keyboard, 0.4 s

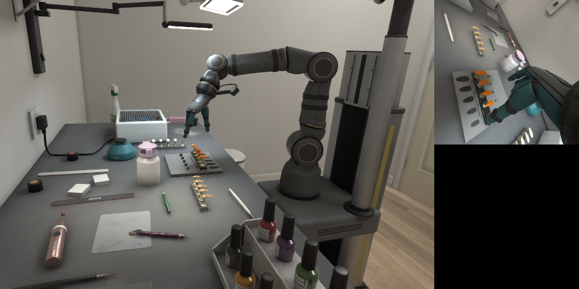R -52 242 852, 0 100 0, -63 0 -78, 61, tips 13 -10 103, 13 89 104, 6 37 63. Base. Camera 1093, 1 31 95, 100 -4 0

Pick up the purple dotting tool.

B 11 78 0.1
